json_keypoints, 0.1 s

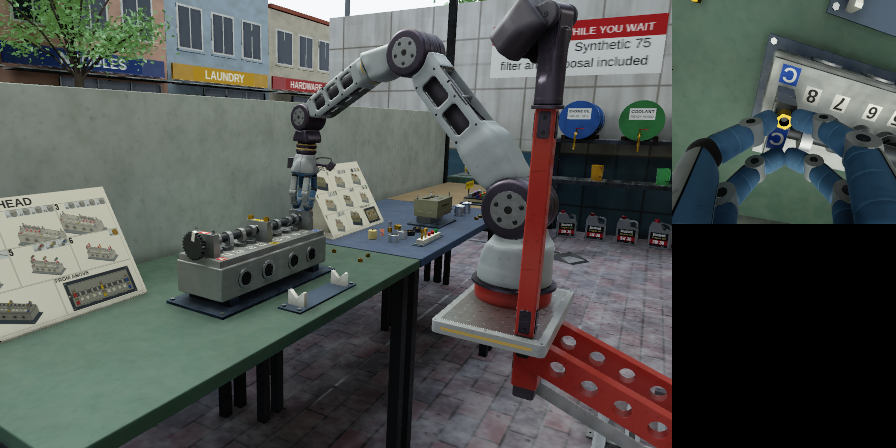R 921 -85 200, 6 2 -100, -31 95 0, 9, tips 18 -12 147, 18 13 147, -18 6 145, -18 -6 145. Base. Camera 56 1088 441, 53 -83 -20, -84 -54 2
{"arm": {"points": [913.5, -87.9, 319.6, 925.3, -98.8, 199.8, 916.5, -71.5, 199.9], "thumb": [18.3, -11.7, 146.6], "index": [18.4, 12.9, 146.5], "middle": [-18.4, 6.2, 144.7], "ring": [-18.4, -6.3, 144.7]}, "base": [0.0, 0.0, 0.000]}

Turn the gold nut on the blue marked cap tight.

{"arm": {"points": [913.6, -91.9, 319.6, 919.3, -102.9, 199.8, 923.5, -83.4, 199.9], "thumb": [18.4, -4.3, 143.7], "index": [18.4, 2.6, 142.7], "middle": [-18.4, 1.3, 142.8], "ring": [-18.4, -1.4, 142.7]}}
